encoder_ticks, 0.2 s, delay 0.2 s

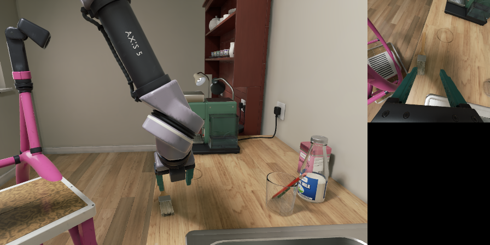R joints -60 32 -11 124 -98 -53 -139, 411 362 1010, -41 41 -82, 59 80 10, 59. Camera 783 -5 1316, -65 71 -27, 74 68 -1
1361,2409,1920,3454,927,1448,466,59

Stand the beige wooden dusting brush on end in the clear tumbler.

1374,2472,1935,3463,977,1411,456,59
